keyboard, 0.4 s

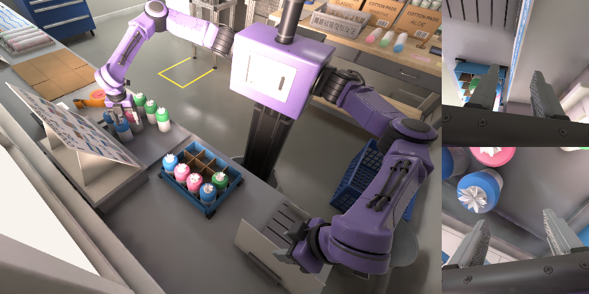R -367 651 664, 1 100 0, 100 -1 9, 75. L 179 537 141, -25 95 21, -64 0 -77, 45. Base. Camera 808, 4 77 63, 100 -5 0

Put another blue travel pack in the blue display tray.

R> a42 f3 w26
